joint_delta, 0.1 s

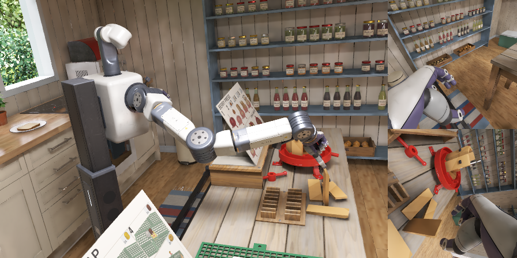R joints -17 69 44 60 95 -71 -97, 402 -777 184, 32 -38 -87, 77 64 0, 37, tips 15 12 124, 15 82 125, 6 44 74, -10 41 66, -22 39 59. L joints 16 83 -23 122 60 -39 65, 520 316 212, 20 -46 -86, -97 -20 -12, 53, tips 15 -13 124, 24 -81 126, 7 -81 125, -10 -40 66, -21 -39 60. Torso joints 700. Base. Camera -622 -1339 744, 59 73 -34, 75 -66 -11

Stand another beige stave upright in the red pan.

R500499498500499502501499t500500500i500499500m500500500r500500499l500500500 L500499500500499499500501t499500500i500500500m500500500r500500499l500500500 B500500500
